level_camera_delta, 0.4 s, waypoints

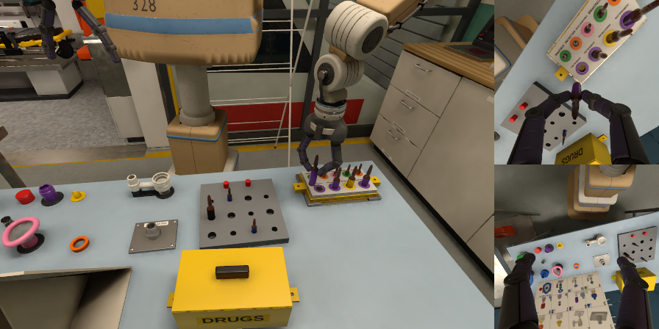R -347 158 561, 0 100 0, 99 0 -15, 126, tips 0 -74 146, 0 74 147. L 169 395 471, -1 100 -1, 79 0 -61, 12, tips 0 14 145, 0 -15 146. Base. Camera 505, 0 63 78, 100 -1 0

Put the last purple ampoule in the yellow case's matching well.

R499500500500500500500 L528524515500500500488t500491496i500515494
